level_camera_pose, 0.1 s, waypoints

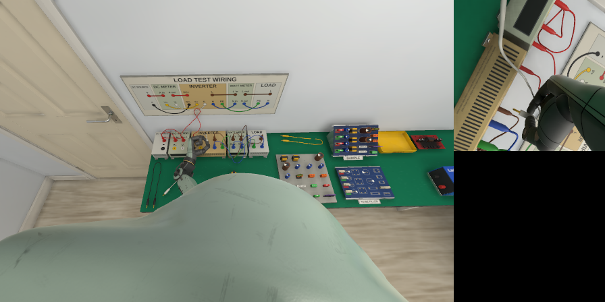R -112 878 551, 80 12 59, -58 -12 81, 0, tips 20 43 130, 24 65 133, 8 54 74, -14 52 66. Base. Head 15 61. Camera 1002, 0 88 48, 100 0 0
R472719388580512559442488581000t500500500i500500500m500500500r500500500 B500500500 E500500

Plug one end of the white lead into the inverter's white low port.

R472722387580516558443490581000t504513493i503487491m500500501 E501500
